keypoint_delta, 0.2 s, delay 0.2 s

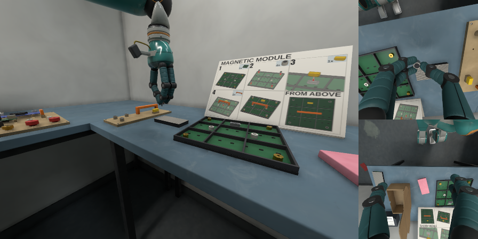R 232 -142 -9, 0 100 0, -84 0 54, 126, tips 0 -75 146, 12 74 147, -12 74 147. L -54 37 364, 0 100 1, -66 -1 75, 4, tips 0 12 144, 12 -11 146, -12 -9 146. Base. Head 33 16. Camera 942, 0 27 96, 100 0 0

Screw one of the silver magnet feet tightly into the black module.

R500500500 L559509444500500493500500506t500490496i500509496m500508497 B500500500 E499500
